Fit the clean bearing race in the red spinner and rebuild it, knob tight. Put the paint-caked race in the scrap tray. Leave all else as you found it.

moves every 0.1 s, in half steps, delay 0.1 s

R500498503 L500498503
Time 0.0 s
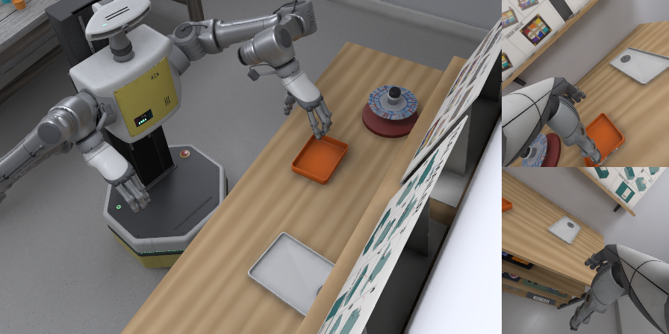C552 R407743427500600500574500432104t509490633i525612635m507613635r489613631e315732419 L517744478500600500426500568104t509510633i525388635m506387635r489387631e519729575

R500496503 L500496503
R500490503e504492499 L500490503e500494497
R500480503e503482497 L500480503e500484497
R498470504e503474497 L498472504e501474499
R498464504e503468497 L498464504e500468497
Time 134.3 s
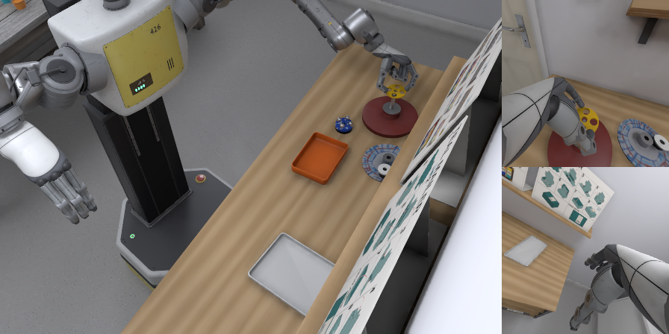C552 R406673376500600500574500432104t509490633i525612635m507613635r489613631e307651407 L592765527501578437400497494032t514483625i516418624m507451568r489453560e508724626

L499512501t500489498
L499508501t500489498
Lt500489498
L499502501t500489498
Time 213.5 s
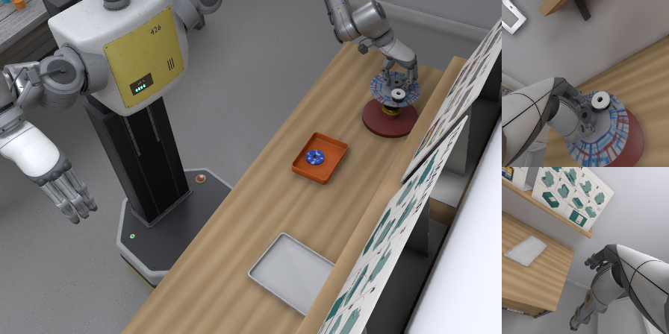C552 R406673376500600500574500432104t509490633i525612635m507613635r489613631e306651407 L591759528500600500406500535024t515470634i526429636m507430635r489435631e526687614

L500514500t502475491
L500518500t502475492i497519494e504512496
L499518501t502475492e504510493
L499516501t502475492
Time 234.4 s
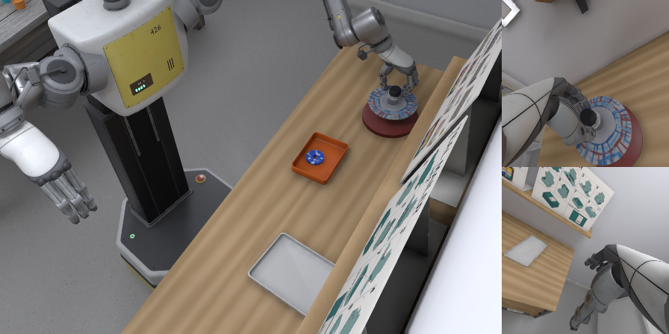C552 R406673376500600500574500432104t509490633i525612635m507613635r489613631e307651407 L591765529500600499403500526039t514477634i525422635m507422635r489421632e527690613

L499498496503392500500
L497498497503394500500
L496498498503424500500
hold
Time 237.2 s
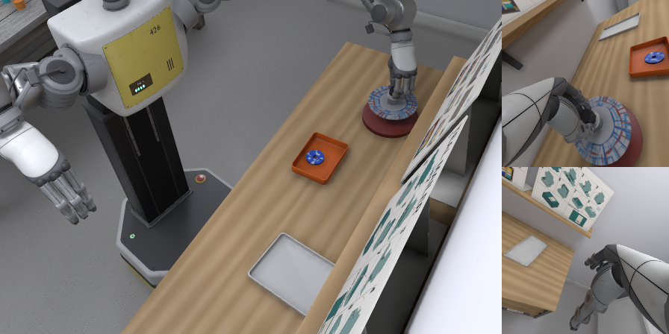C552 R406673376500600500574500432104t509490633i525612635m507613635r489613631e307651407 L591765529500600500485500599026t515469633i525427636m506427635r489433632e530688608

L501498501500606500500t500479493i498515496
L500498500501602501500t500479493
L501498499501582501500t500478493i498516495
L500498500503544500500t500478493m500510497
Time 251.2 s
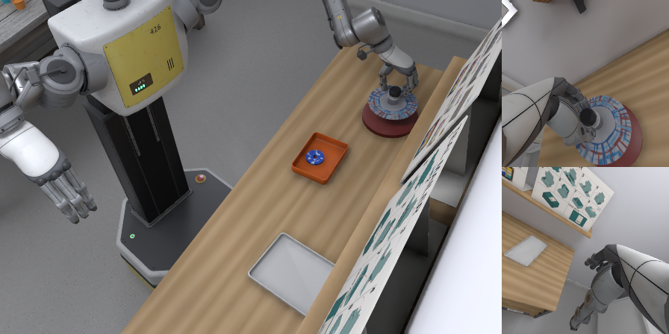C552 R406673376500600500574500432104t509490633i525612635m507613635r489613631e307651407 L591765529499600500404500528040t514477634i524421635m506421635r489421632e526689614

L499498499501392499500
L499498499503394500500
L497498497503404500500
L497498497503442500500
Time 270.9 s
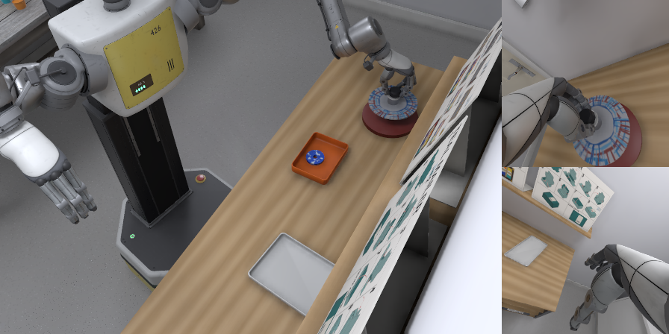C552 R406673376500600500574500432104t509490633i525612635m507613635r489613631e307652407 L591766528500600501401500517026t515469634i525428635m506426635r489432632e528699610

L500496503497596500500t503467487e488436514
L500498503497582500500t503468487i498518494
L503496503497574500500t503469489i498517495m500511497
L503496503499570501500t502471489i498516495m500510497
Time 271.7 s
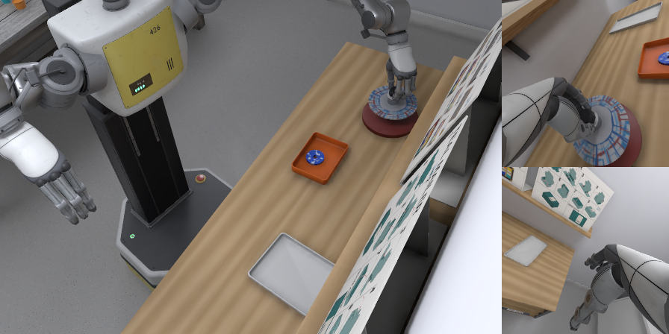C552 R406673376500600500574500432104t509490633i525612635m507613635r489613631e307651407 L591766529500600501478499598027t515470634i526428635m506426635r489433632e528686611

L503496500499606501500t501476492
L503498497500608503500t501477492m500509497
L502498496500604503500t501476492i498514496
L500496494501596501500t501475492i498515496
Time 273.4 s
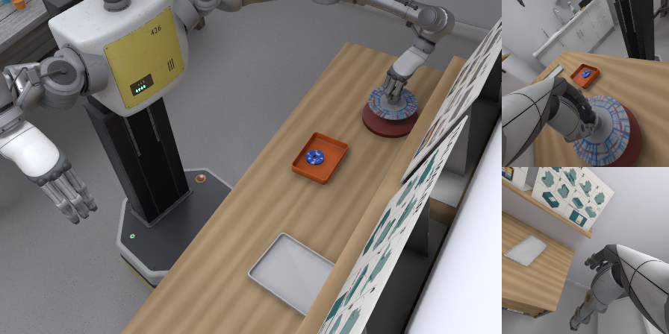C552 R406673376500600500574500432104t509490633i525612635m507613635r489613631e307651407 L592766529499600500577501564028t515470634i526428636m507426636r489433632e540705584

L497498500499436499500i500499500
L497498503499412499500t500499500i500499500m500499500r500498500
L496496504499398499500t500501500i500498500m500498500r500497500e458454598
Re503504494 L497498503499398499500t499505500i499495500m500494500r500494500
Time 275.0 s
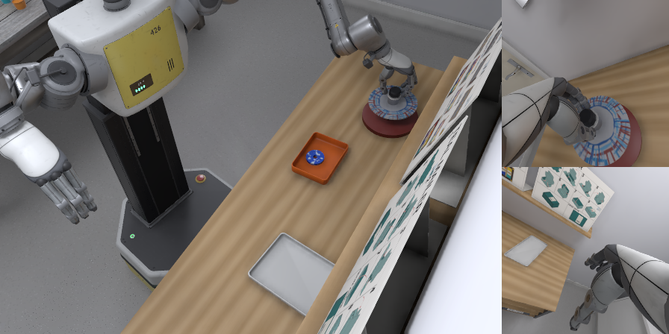C552 R406673376500600500574500432104t509490633i525612635m507613635r489613631e307651407 L591766528500600498400500499039t514477634i525421636m507422636r489421632e527700611

L499498499503394500500
L497498500504422499500e529548423
L497498500506462500500
hold
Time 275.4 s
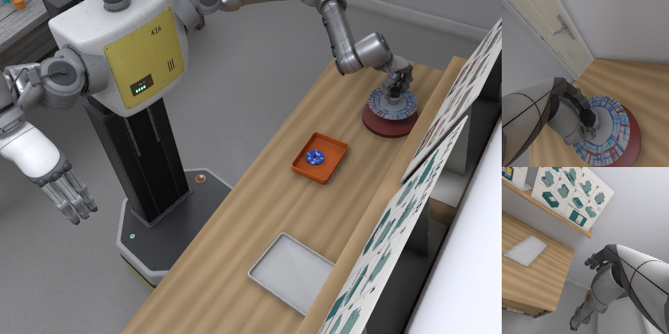C552 R406673376500600500574500432104t509490633i525612635m507613635r489613631e307651407 L591766528501600499420500440039t514477634i525421636m507422636r489421632e534714596

hold
L498498504500500500500
hold
Lt500497500i500503500m500503500r500503499
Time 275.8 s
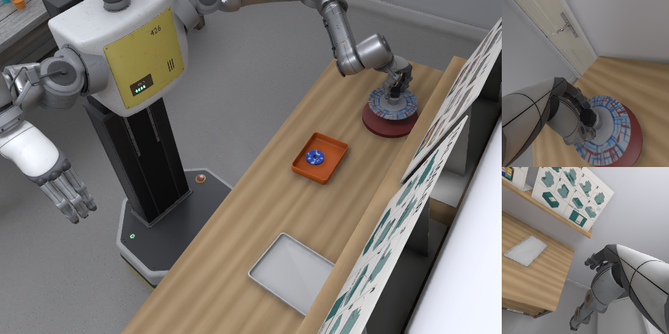C552 R406673376500600500574500432104t509490633i525612635m507613635r489613631e307651407 L591766528500600500421500438039t514477634i525421636m507422636r489421632e535714594

L499500501500502500500t501494500i500506500m500505500r500506499
L499500501500506500500i500506500m500505500
L499498501500516500500t501495500i500506500m500506500r500505500
L497498500500530500500t501496500i500501500m500500499r500504500
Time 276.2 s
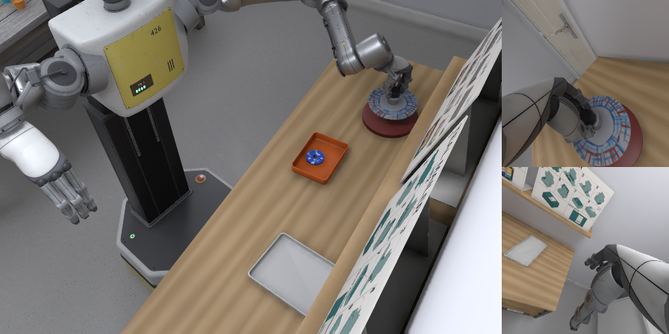C552 R406673376500600500574500432104t509490633i525612635m507613635r489613631e307651407 L591766528500600500419500441030t515472634i525426636m507426636r489426631e534714595

L496498501500554500500t501492498i499507498m500503499r500506500
L497498503500576500500t502479493i498514495m500506497
L497498503499592499500t503469488i498521493m499511496e470436570
L497498503497604500500t503470489
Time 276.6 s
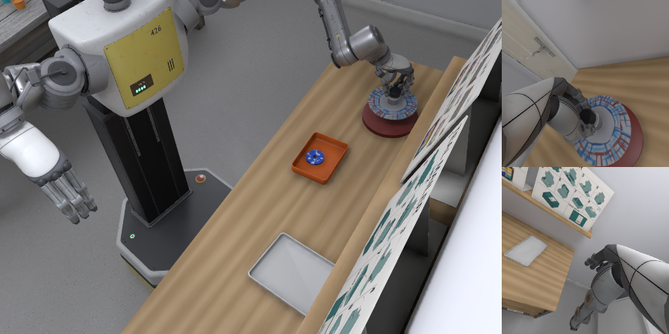C552 R406673376500600500574500432104t509490633i525612635m507613635r489613631e307651407 L591766528500600501402500481027t515470634i525427635m507427635r489432631e531708604

L497498503497608500500t503469488
L499498501497604500500t503469488i497521493m500510497
L499498501499592501500t503470489
L499498501499582501500t502472490i498520494e500446497
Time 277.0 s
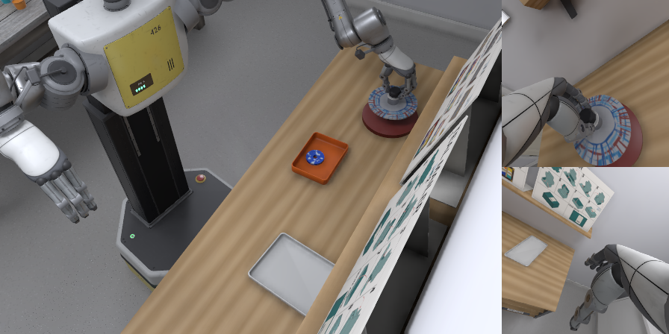C552 R406673377500600500574500432104t509490633i525612635m507613635r489613631e307651407 L591767529500600501411500546026t515469634i525427635m506427635r489433631e525693615

L499498501499574501500t502473490i498519494m501509497
L500498503499570501500t502474491i498518495
L499498501500570500500t501475492
L499498501500572500500t501476492i498517495m500508498
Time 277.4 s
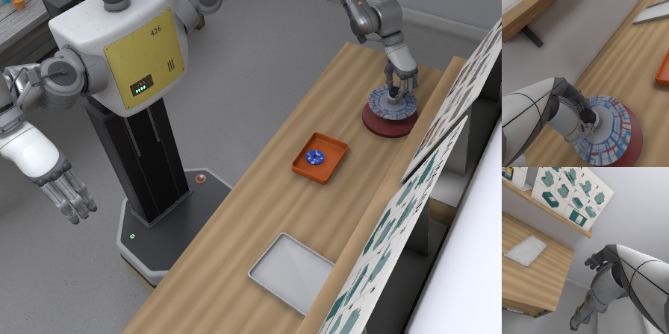C552 R406673376500600500574500432104t509490633i525612635m507613635r489613631e307652407 L591766529500600500455500589026t515469634i525427636m507427635r489433631e526685613

L500498500500582500500t501477492
L499498501500594500500t501478493m500507498e535556447
L497498500501602501500t501478493i498516496
L499498499501606501500t501479493i498516495
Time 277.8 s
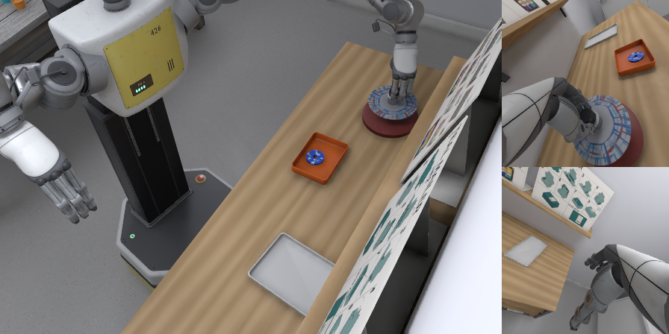C552 R406673376500600500574500432104t509490633i525612635m507613635r489613631e307652407 L592766529501600499515501599026t515469634i525427636m507427636r489433631e531693607

L499498499501604501500t501478493
L497498500501596501500t500479493
L497496500504562502500t500479493
L497496500504526502500t500479493
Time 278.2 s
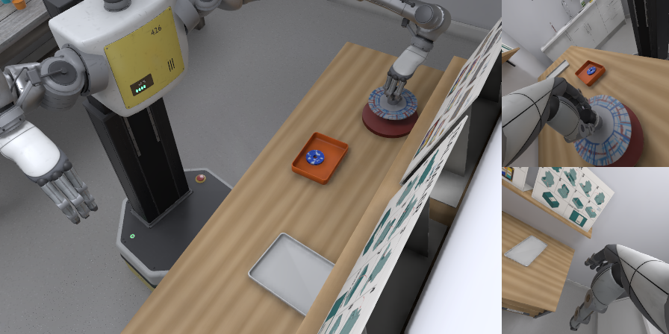C552 R406673376500600500574500432104t509490633i525612635m507613635r489613631e307651407 L592767528500600498575501566026t515470634i525427636m507428635r489433631e539703588

Lt501477492
Lt501477492
Lt501476492
Lt500482495i499512497m500505498
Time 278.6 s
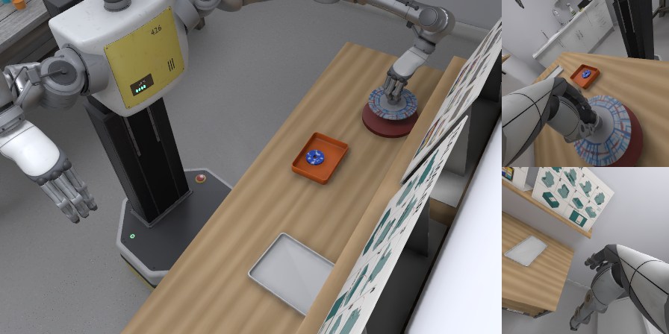C552 R406673377500600500574500432104t509490633i525612635m507613635r489613631e306651408 L592767528499600499578501562026t515470634i525427636m506428635r489433631e541704583

L496496501501494499500t500494498i500504499m500502499e500494503
Re504504493 L496496501501482499500t500501500i500499500m500499500e495490515
L497498503500456500500r500499500
L497498503500428500500i499499500m500499500r500498500
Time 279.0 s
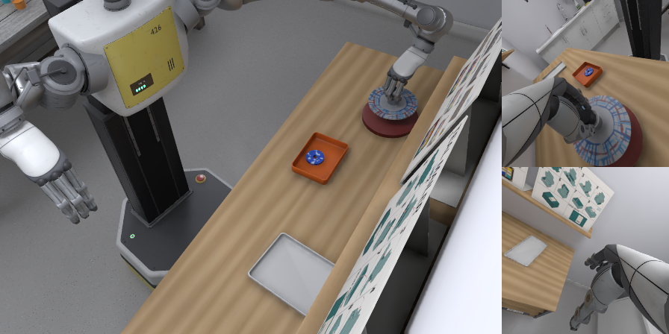C552 R406673376500600500574500432104t509490633i525612635m507613635r489613631e306651408 L592767528500600500574500567028t515471634i525427636m506427635r489433631e540703585

L496498504500406500500t500500499i500499500m500499500
L496496504499394499500t500502500i500497500m500497500r500496500e458444592
Re504504493 L496496504499396499500t499504500i500495500m500495500r500493500
L497498503499402499500r500491500
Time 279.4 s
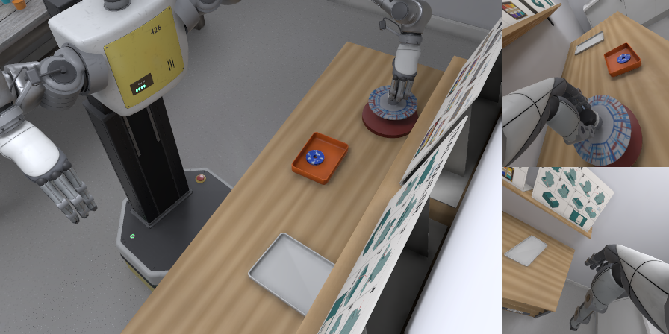C552 R406673376500600500574500432104t509490633i525612635m507613635r489613631e306651408 L592767529499600501521499598032t515473633i525424636m506425636r489431631e533696603

L496500501499412499500i500499500m500498500
L496496498497424497500
L493498498497432497500
L493498498499434499500
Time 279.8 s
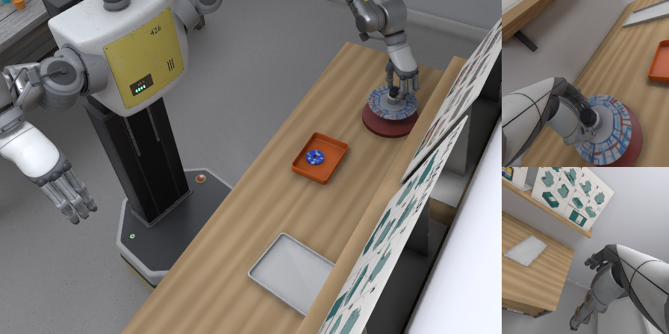C552 R406673376500600500574500432104t509490633i525612635m507613635r489613631e307651407 L592766529499600501458499591039t514477634i525421636m506421636r489422631e527685612

L494498500499426499500
L497500500499420499500
L499500499497412497500
L500498497500400497500
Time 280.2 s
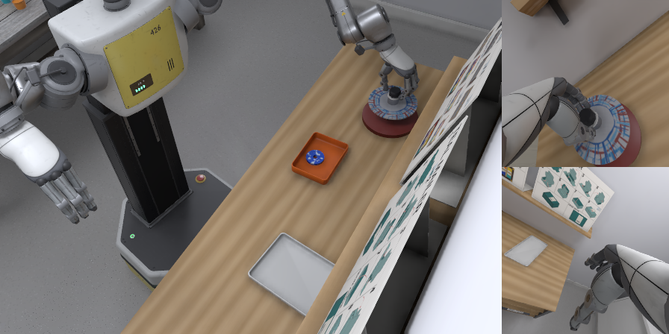C552 R406673376500600500574500432104t509490633i525612635m507613635r489613631e307651407 L591766529499600500413499550039t514477634i525422636m506421636r489422631e525687614

L500498497501390499500
L499498499501386499500
L499498499501388499500
L499498499503392500500
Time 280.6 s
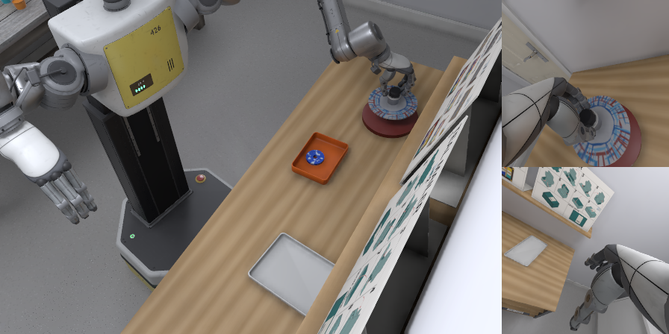C552 R406673376500600500574500432104t509490633i525612635m507613635r489613631e307651407 L591766528500600498401500483039t514477634i525422636m506421636r489422631e530701606

L497498500504412502500
L497498500504454502500
Le508506479
hold
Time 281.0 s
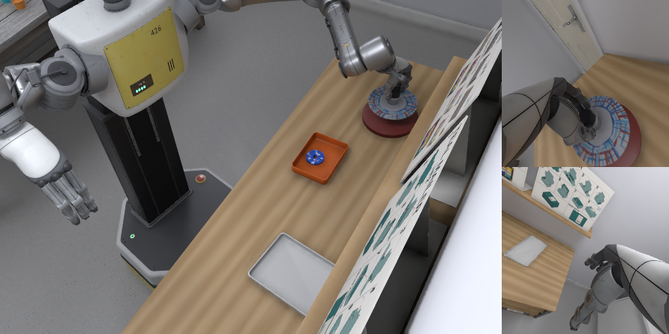C552 R406673376500600500574500432104t509490633i525612635m507613635r489613631e307651407 L591766528501600499428500430039t514477634i525422636m506421636r489422631e536712592

hold
L497496503
L500496503
hold
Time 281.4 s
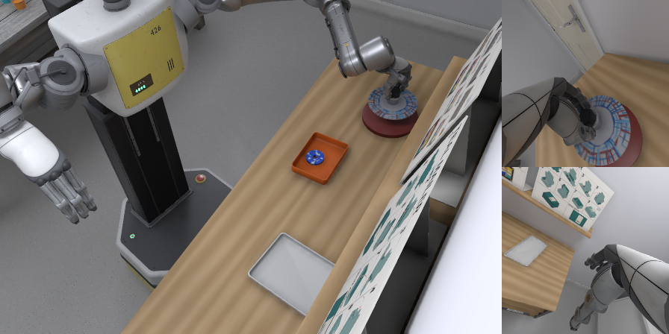C552 R406673376500600500574500432104t509490633i525612635m507613635r489613631e307651407 L591766528500600500428500430039t514477634i525422636m506421636r489422631e536712592

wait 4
L497498503
hold
hold
hold
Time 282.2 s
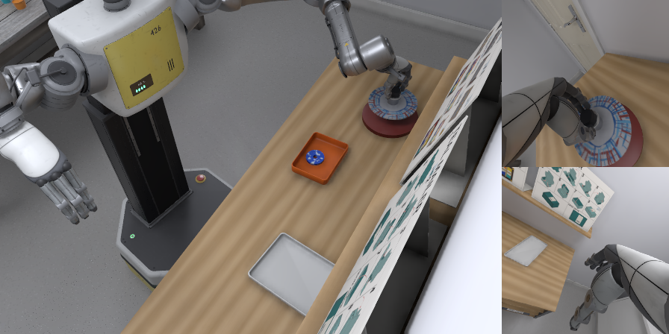C552 R406673376500600500574500432104t509490633i525612635m507613635r489613631e307651407 L591766528500600500428500430039t514477634i525422636m506421636r489422631e536712592

Lt501496501i500505500m500504500r500503500
Lt501493501i500508500m500507500r500506500
Lt502490500i500511500m500510500r500509500
Lt501494500i500502500m500506500r500510500
Lt500498499i499504499m500501499r500504500
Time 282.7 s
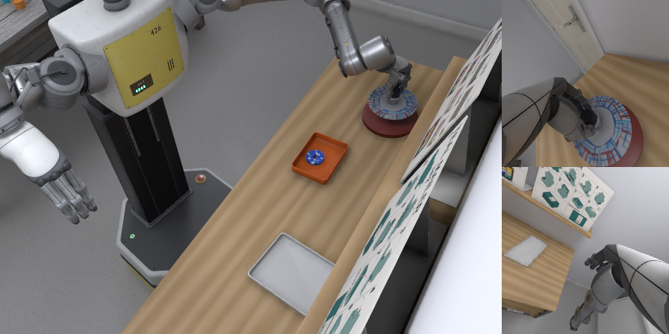C552 R406673376500600500574500432104t509490633i525612635m507613635r489613631e307651407 L591766528500600500428500430028t515472635i526427637m506428636r489429631e536712592

Lt502484496i498510497m500503498r500504500
Lt503471490i498518494m500508496
Lt504462485i498523492m500511496
L499496501500516500500t504463485i497523492
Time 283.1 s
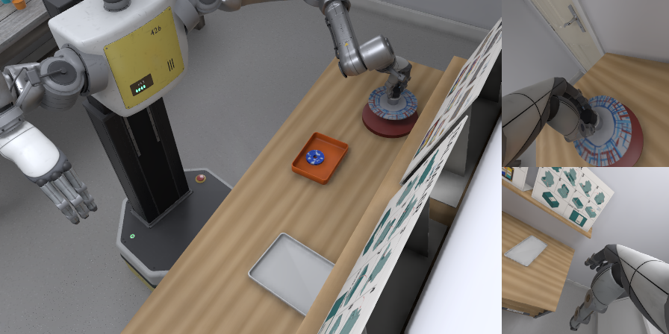C552 R406673376500600500574500432104t509490633i525612635m507613635r489613631e307651407 L591766528500600500428500431026t515470634i525427636m507428635r489434631e536712592

L499496501500544500500t504464485i497524492m499511496r500501500
L499498501500564500500t504464485
L497496503499570499500t504464485e477454560
L497496503499560499500t504465485
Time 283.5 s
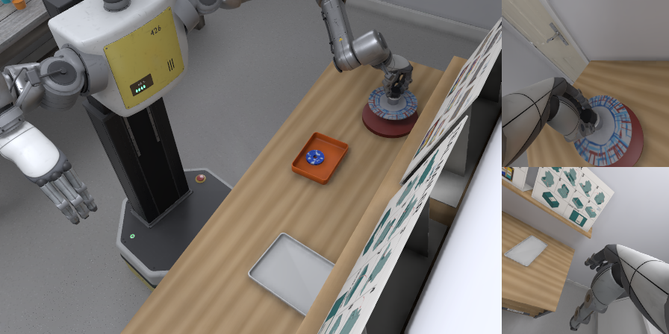C552 R406673376500600500574500432104t509490633i525612635m507613635r489613631e307651407 L591766528500600501410501457025t515469634i526427636m506429635r489435631e534708598

L499496501499540501500t503466486i497525491
L499498499500482500500t503467487m501509497
Lt503467487
L500498497500488500500t503466486
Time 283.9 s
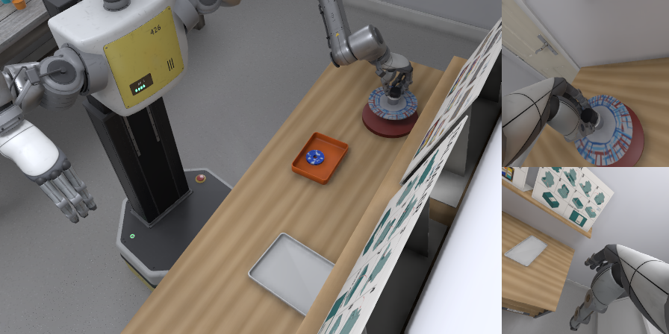C552 R406673377500600500574500432104t509490633i525612635m507613635r489613631e307651407 L591766529501600500405501469024t515469634i525426636m506430635r489435631e532704603

Lt503466486
Lt503466486
L499498499500508500500t502468488i497524492m500508497
L497498500500520500500t502469488i497523492
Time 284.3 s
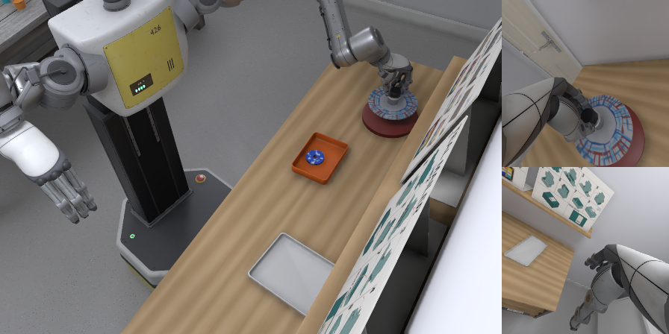C552 R406673376500600500574500432104t509490633i525612635m507613635r489613631e307651407 L591766529501600501407501464024t515469634i526427636m506430635r489435631e533705602

L497498500500528500500t502470488
L497498500499532501500t502470489
L497498500499526501500t502471489m500507497
Lt502470488i498525491
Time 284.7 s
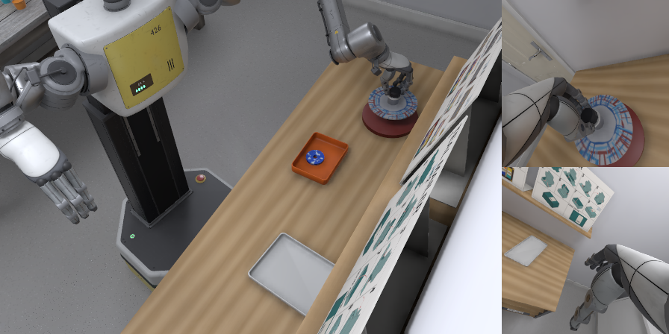C552 R406673376500600500574500432104t509490633i525612635m507613635r489613631e307651407 L591766529501600501402501481025t515469634i525425636m506430635r489435631e531702606

L499498499499508499500t502469488i498526491
Lt502469488i498527491
Lt502467487m501507497
Lt502467487m501508497
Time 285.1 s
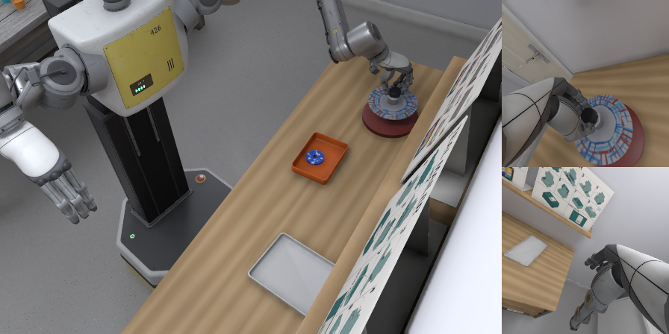C552 R406673376500600500574500432104t509490633i525612635m507613635r489613631e307651407 L591766529501600500401501484025t515469634i524425636m506430635r489435631e530701607

Lt502467487
Lt500483495i499514497m500504499
Lt500501500i500501500m499500500
Li500499500m500499500r500499500
hold
Lt500500499i500500499m501499500r500498500
Li500499500m501498500r500498500
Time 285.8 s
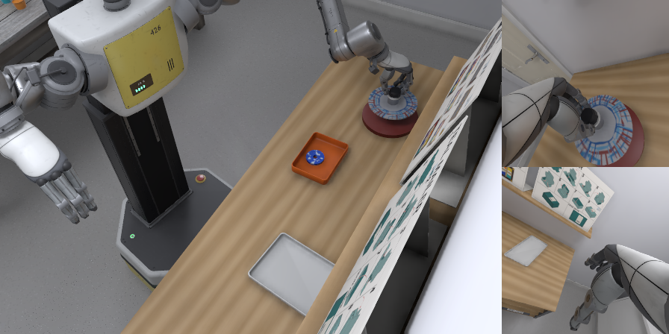C552 R406673376500600500574500432104t509490633i525612635m507613635r489613631e307651407 L591766529501600500401501485029t515471634i524423637m505430635r489435631e530701607

Lt499504500i500496500m500494500r500494500
Lt499509500i501493499m501489500r500489500
Lt498512500i501492499m501485499r500489500
Lt499508500i501496499m501490500r500488500
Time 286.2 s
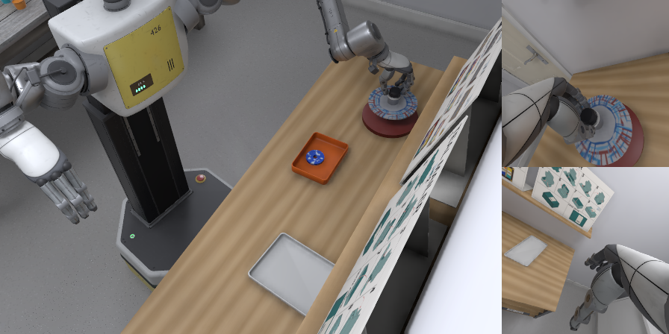C552 R406673376500600500574500432104t509490633i525612635m507613635r489613631e307651407 L591766529501600500401501486037t514475634i524419636m505423635r489428631e530701607

L497498503i500499500m500497500r500492500
Li500502500
L499488501m500502500
L501468499
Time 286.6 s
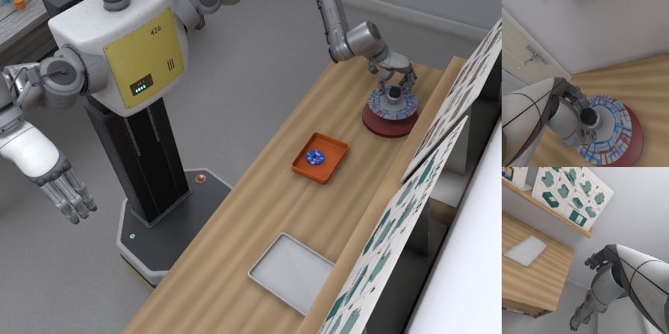C552 R406673376500600500574500432104t509490633i525612635m507613635r489613631e307651407 L591766529501600500401501486051t513483634i525415635m506415635r489416631e530701607

L503448503
L503432511501502501500
L500436535501508501500
L497450564500516500500
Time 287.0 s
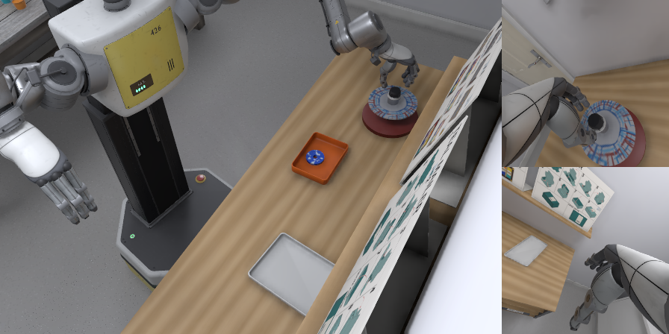C552 R406673376500600500574500432104t509490633i525612635m507613635r489613631e307651407 L591757530501600500401501486051t513483634i525416635m506416635r489416631e530695608

L492470582499520501500
L493478580499520501500
L494482569500516500500
L496484556500512500500
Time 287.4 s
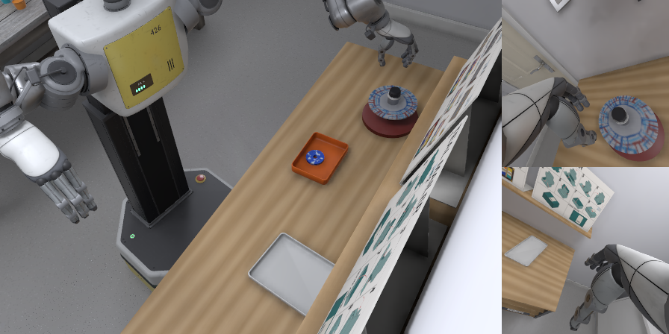C552 R406673377500600500574500432104t509490633i525612635m507613635r489613631e307651407 L591749544501600500400501499051t513483634i525416635m506416635r489416631e520676619

L497488544500510500500
L496490534500508500500
L495494524500506500500
hold
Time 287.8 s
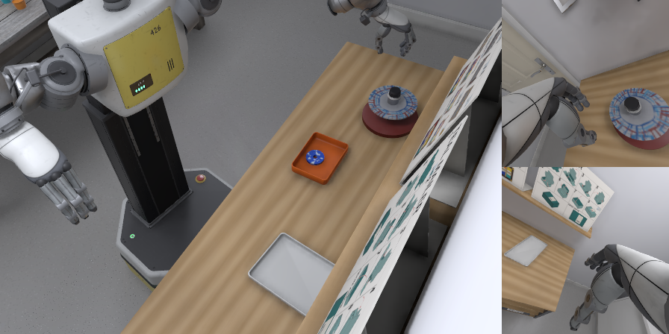C552 R406673376500600500574500432104t509490633i525612635m507613635r489613631e307651407 L590747554501600500400501508051t513483634i525416635m506416635r489416631e513661621

L498498504
hold
hold
hold
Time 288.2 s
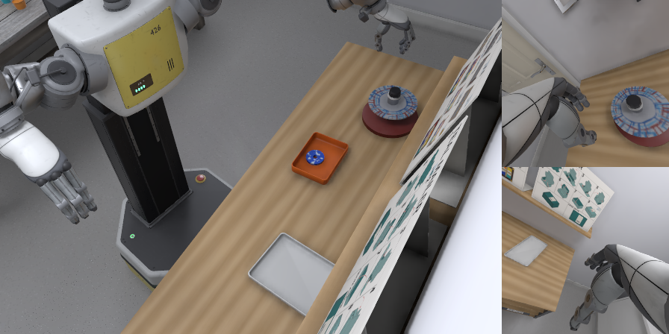C552 R406673376500600500574500432104t509490633i525612635m507613635r489613631e307651407 L590746555501600500400501509051t513483634i525416635m506416635r489416631e512659621

hold
hold
hold
hold
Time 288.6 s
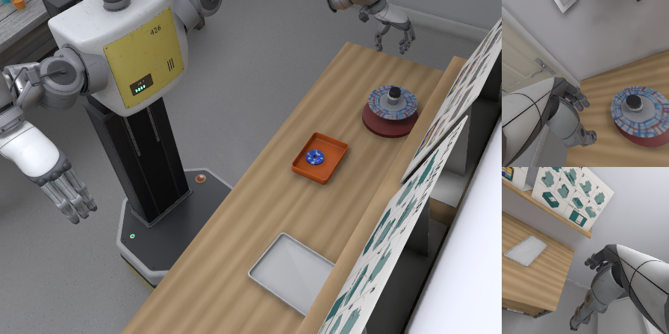C552 R406673376500600500574500432104t509490633i525612635m507613635r489613631e307651407 L590746555501600500400501509051t513483634i525416635m506416635r489416631e512659621

hold
hold
hold
hold
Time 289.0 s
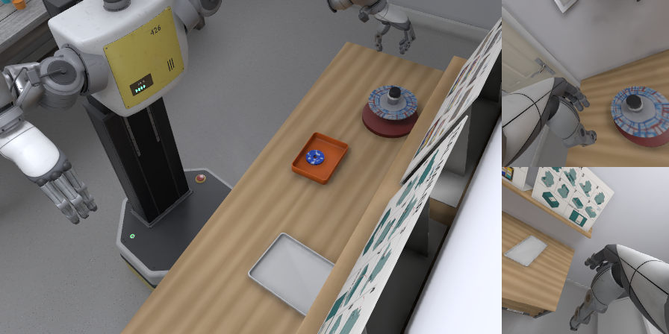C552 R406673376500600500574500432104t509490633i525612635m507613635r489613631e307651407 L590746555501600500400501509051t513483634i525416635m506416635r489416631e512659621

done
